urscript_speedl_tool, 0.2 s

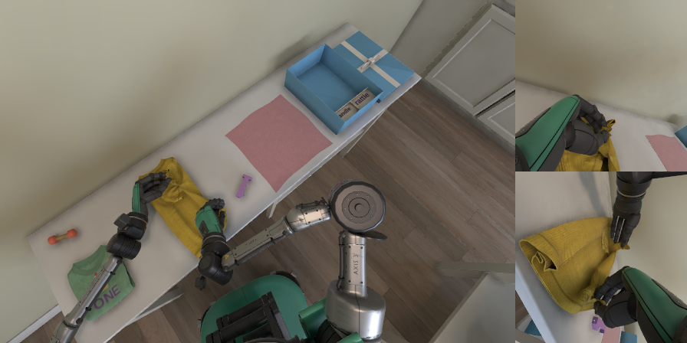R -111 722 124, 37 76 53, -82 -1 58, 0, tips 16 43 122, 21 58 125, 4 58 124, -12 55 122, -27 56 109. L -282 699 225, 68 35 64, 69 -2 -72, 2, tips 16 -42 122, 21 -59 125, 4 -59 125, -13 -55 122, -27 -57 109. Base. Camera 759, 1 94 34, 100 -1 0

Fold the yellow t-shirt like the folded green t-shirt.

speedl(in_tool([0.000, 0.000, 0.000, 0.00, 0.00, 0.00]), a=5) # right
rq_move(255) # right
set_thumb([0.000, 0.000, 0.000]) # right
set_index([0.000, 0.000, 0.000]) # right
set_middle([0.000, 0.000, 0.000]) # right
set_ring([0.000, 0.000, 0.000]) # right
set_little([0.000, 0.000, 0.000]) # right
speedl(in_tool([-0.001, 0.000, -0.026, 0.01, 0.18, 0.04]), a=5) # left
rq_move(255) # left
set_thumb([-0.002, 0.022, 0.008]) # left
set_index([0.003, -0.008, 0.004]) # left
set_middle([0.002, -0.006, 0.002]) # left
set_ring([0.000, -0.008, 0.000]) # left
set_little([0.000, -0.008, 0.000]) # left
set_base([0.000, 0.000, 0.00])
